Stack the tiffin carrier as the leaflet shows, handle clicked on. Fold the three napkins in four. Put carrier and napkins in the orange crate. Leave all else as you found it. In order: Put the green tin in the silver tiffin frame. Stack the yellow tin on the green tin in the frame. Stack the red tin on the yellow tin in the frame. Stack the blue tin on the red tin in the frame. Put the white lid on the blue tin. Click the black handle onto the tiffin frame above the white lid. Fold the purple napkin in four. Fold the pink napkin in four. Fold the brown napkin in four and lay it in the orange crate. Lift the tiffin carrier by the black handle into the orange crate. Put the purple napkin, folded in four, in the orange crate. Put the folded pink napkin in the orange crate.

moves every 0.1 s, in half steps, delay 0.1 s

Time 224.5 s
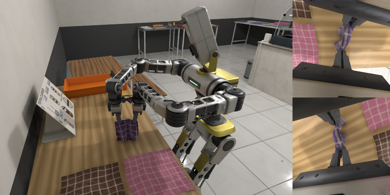C529 R459659463509600501508500400009e484598530 L480659465481598498492500600003e528607405

R466494464491518501500 L466494453492518502500
R466498464489518502500 L467498452491518501500
R467500466491518501500 L467500452491516501500
R470500469494514501500 L470500457491514501500
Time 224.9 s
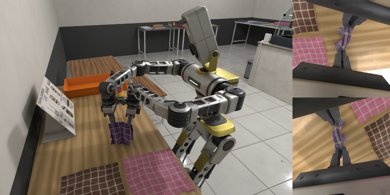C529 R452658456508599494495494400009e486599521 L473658455481598496506505600003e530605402

R475500473494512501500 L475500466492512502500
R482498481494510501500 L482500473494508501500
R488500486496506500500 L487500482496506500500
R493500492 L492500491
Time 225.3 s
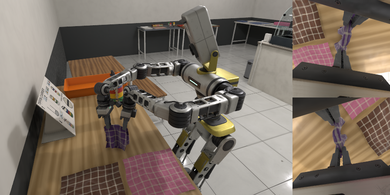C529 R447658451507599489487490401009e488601514 L468658448480598493513510599003e530604401

R498500497498502501500
R500500500
R501500502500500500500
hold
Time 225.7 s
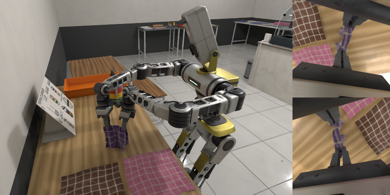C529 R447658450507599488486489402009e488602513 L467658447480598492514511598003e530604401

R500500500
hold
hold
hold
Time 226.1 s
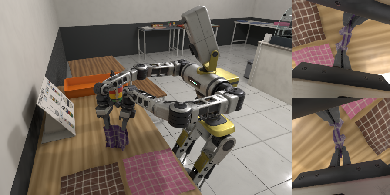C529 R447658450507599488486489402009e488602513 L467658447480598492514511598003e530604401

hold
hold
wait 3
B500500499
B500500492
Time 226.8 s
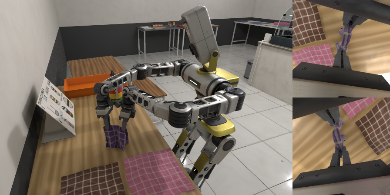C529 R447658450507599488486489402009e488602513 L468658447480598492514511598003e530604401

B500500479
R499500503 B500500464
L499498503500502500500 B500500452
R499500503 B500500441
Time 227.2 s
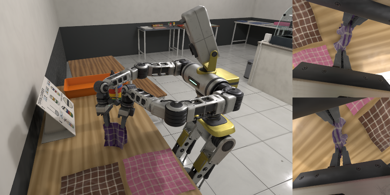C529 R445658458506599488480490403009e490602518 L465658454479598494520511597003e525604404

L501500502 B500500433
R499500503 L501500502 B500500427
B500500425
L501500502 B500500425
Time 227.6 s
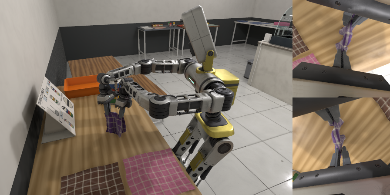C529 R441658483504599487465489407009e496602537 L461658475478598497536511593003e510604418

B500500428
L500500500 B500500434
B500500443
R501500497 B500500454
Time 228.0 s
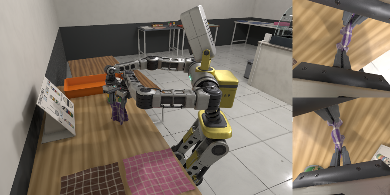C529 R443658519501599486443489418009e508602556 L460658506478598502557511581003e496604437

B500500466
L499500498 B500500480
R499500498 L498500497
R498500497 L500500496
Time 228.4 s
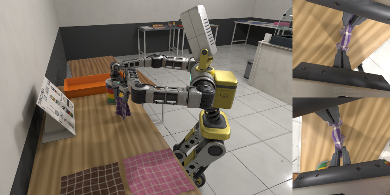C529 R447658534500599486435489425009e516602564 L463658520479598505566511575003e490604447

hold
R500500500
hold
hold
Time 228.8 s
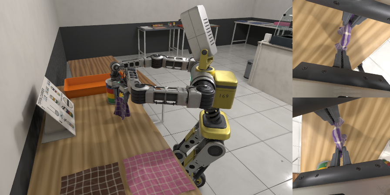C529 R447658533500599486435489425009e515602563 L463658520479598505566511575003e490604447

hold
R500500500
hold
R504506502 L502506503
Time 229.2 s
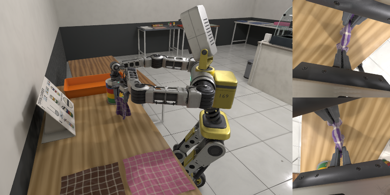C529 R447658533500599486435489425009e515602563 L463658520479598505566511575003e490604447

R507512508498500501500 L507512508498500501500
R510520513497500502500 L510520513497498502500
R512526514497500502500 L513524515497498502500
R517530518496498505500 L515532519498498504500
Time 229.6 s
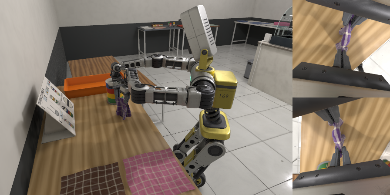C529 R448660535499599485435488425009e516602568 L464660521478597504565512575003e491605449

R519534521494498506500 L519536521496500505500
R521534525494500506500 L521536525494500506500
R522534526493500504500 L522534526494500506500
R522534526493500504500 L521534525494500506500
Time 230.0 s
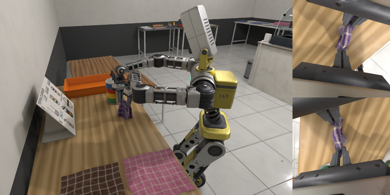C529 R452667539496598482436483425009e520605578 L468667526475597500564516575003e491609454

R522534526494500506500 L522532526494500506500
R524534525494500506500 L522532526492500507500
R522532526491500505500 L522532526492500507500
R522534529487502505500 L522532526492500507500
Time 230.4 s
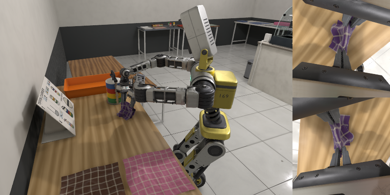C529 R456674544491597478438478425009e525608588 L472674531471596495563523574003e494612462

R524536533486502504500 L522532526492500507500
R525540534483502503500 L523534528491500508500
R522534526488500507500 L523532528491500508500e525508548
R523530524492500509500 L524530525491500508500
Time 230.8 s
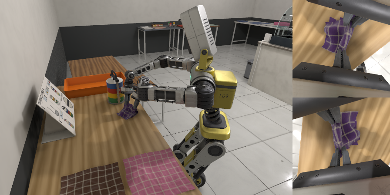C529 R461681551487595471438469428009e532613597 L477681537466593489562531573003e498616472

R521528525491500508500 L521528525491500508500
R520524523492500507500 L520524523491500508500
R518518519494500506500 L516518520494500506500
R513512515496500505500 L513512515496500505500
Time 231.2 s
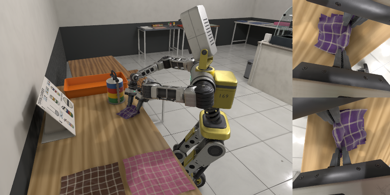C529 R466687556481592464440461430009e539617604 L482687542461590483559539570003e504618482

R509510511495500503500 L508508509
L505506504498500501500
hold
R500500500
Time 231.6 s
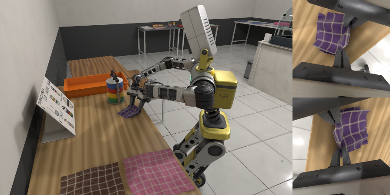C529 R468690558479590461441457431009e543619607 L484689544459589481558542569003e507620486

hold
L500500500
R502500503 L502500503
R504500507 L506500506
R508500509 L508500509
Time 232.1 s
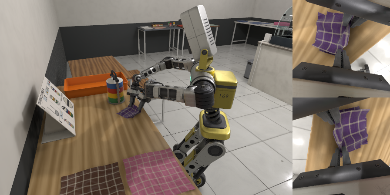C529 R468690558479590462441457431009e543619607 L484690545459589481559542569003e507620486

R510500510 L510500510e508514507
R510500510 L512500514500502500500e514540504
R509500511 L510500513e518556499
R508500509 L506500506e516548500
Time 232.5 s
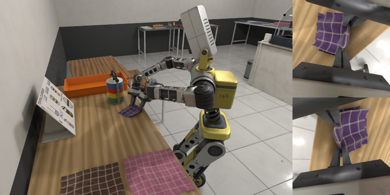C529 R470690560479590462441457431009e545618608 L486689547459589481559542569003e509624487

R506500506 Le512534497
R502500503
hold
hold
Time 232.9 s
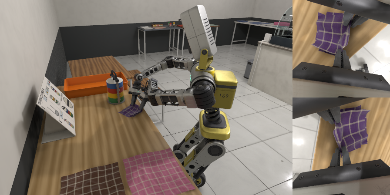C529 R471689562479590462441457431009e546618609 L487689548459589481559542569003e512631487

R500500500500500500510 L500500500500500500507
R499498498502500499505 L497500499
R497498495503500498509 L495498499503498498523
R494494490505500497500 L491494496
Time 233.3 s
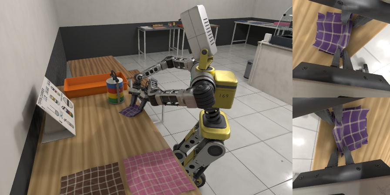C529 R471689562479590462441458431015e546618609 L486689548459589481559542569010e512631487

R493490488504500495500 L488492495504500495500
R501486497510500490500 L497486502510500490500
R509482508519500485500 L509480511519500485500
R514472517524500481500 L515474519524500481500
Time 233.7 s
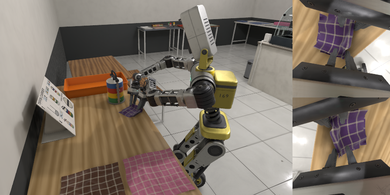C529 R470688560483593466439463429028e543616607 L485688547463592485560536571026e510631484

R518470519521500481500 L516472520523500480500
R512480514514500488500 L511480515514500488500
hold
hold
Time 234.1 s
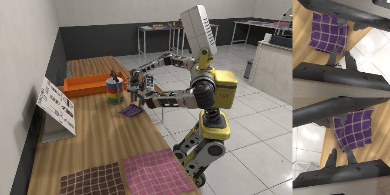C529 R473682564495598480436481425028e539611605 L488682551474597499564518575026e506631480

L500500500
R500500500 L502500499502500499503
R499496503503502498500 L508496493500502496500
R499492503506504499506 L514492485499504491504
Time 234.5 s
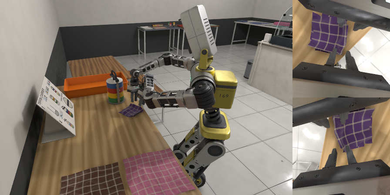C529 R473682564495598481436482425028e539610605 L488682551475597500564517575029e506631479

R499486503508504498500 L524488477500508488500
R500482504511504496504 L530484471498510485504
R501480506514506496500 L533482469497510483500
R502482508514506496504 L534482467499510482505
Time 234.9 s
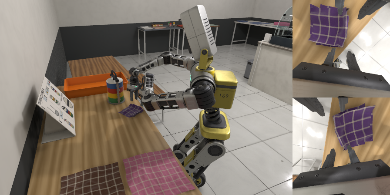C529 R473679565497599488433489426038e538608604 L493679546484599500570511571037e504632475

R501482506511506496500 L534484467499510482500
R500482504511506496500 L533484469499510482500
R500484504510506497500 L527486475498508485500e489496481
R500488504508504498500 L519488482498506489500e488490484
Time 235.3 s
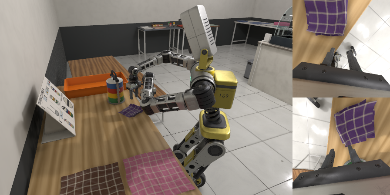C529 R474676566499600496430496428042e536605602 L500676540495600501575503566042e502634469

L511494491e493492492
L502500496499502498503
L500500500
hold
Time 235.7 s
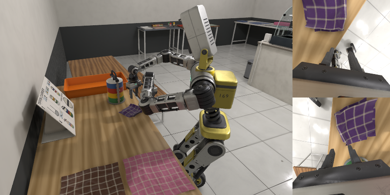C529 R474674567500600500429499430042e535604601 L503675537500600500577500564045e500633466

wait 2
B500500503
B500500510
B500500521
L499500498 B500500533
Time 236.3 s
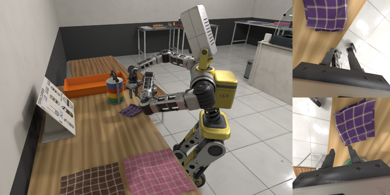C529 R473674566500600500429499429042e534604601 L502674537500600500577500564045e501633466

R499500498 B500500544
L499500498500498500500 B500500553
R499500498 B500500561
B500500568
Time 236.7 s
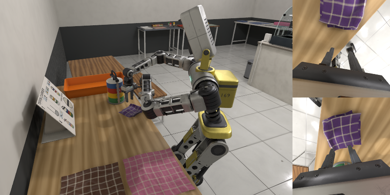C529 R465674550500600499439499421042e521604593 L497674525500600500568500574045e504633455

R499498498 B500500574
B500500578
B500500580
R500500500 L502500499 B500500581
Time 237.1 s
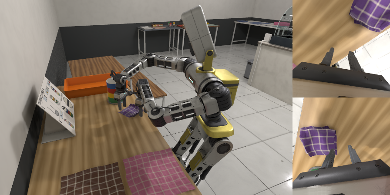C529 R456674526500600499455499411042e501604576 L492674508500600500552500585045e514633438

B500500580
B500500576
B500500571
B500500566
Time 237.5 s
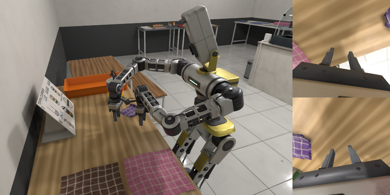C529 R452674490500600500480500402042e484604553 L492674482500600500528500596045e529633422

B500500559
B500500550
R501500502 L498500501 B500500540
B500500529
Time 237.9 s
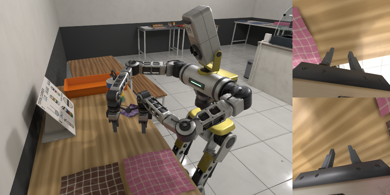C529 R454674466500600500497500400042e475604534 L495675465500600500511500599045e543633412

R499500503 B500500517
R498500504 L499500503 B500500507
R499500503
hold
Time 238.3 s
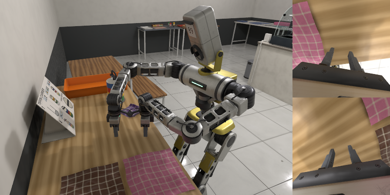C529 R456674458500600500503500400042e472604527 L497675459500600500505500600045e547633410

hold
hold
R502500499500496500500 L502500492500502500500
R506500499500490500500 L504500484500506500500
R512502497500484500500 L506502474500510500500
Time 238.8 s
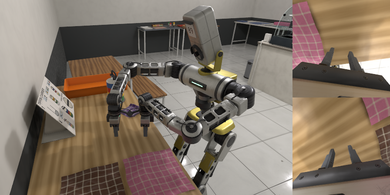C529 R456674458500600499504499400042e472604527 L497675459500600500505500600045e547633410

R514502496500478500503 L508502465500514500500
R518502494500472500500 L511502455500518500500
R522502494500468500500 L513502446500520500500
R524502493500468500500 L514502444500520500500
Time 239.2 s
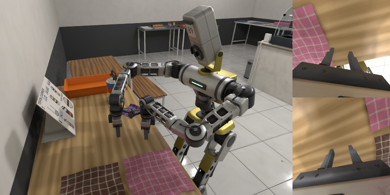C529 R459674458500600499520499402045e472604527 L499675452500600500515500599045e551633404

R522502494500468500500 L513502446500520500500
R522502494500466500500 L513502446500522500500
R522502494500466500500 L514502444500522500500
R522502494500466500500 L514502444500522500500
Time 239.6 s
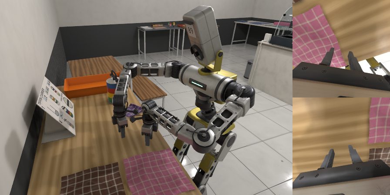C529 R464675456500600499543499410045e472604527 L502675440500600500531500595045e557633395

R522502494500466500500 L513502446499520498500
R522502494500466500500 L513502446499520498500
R524502493500468500500 L514502444500522500500
R523502491500468500500 L514502444500522500500
